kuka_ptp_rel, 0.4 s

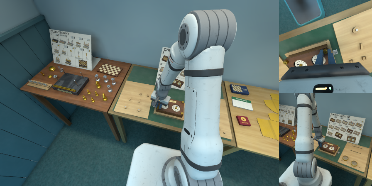R joints -19 33 128 -1 19 37, 440 131 65, 0 -1 -100, 29 96 -1, 14. Torso joints 520. Base. Camera -3 166 764, 60 13 -79, 21 -98 0

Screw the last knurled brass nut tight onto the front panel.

PTP_REL {A1 0.27, A2 -0.16, A3 0.45, A4 -0.02, A5 -0.29, A6 47.77}
GRIP(8.7)
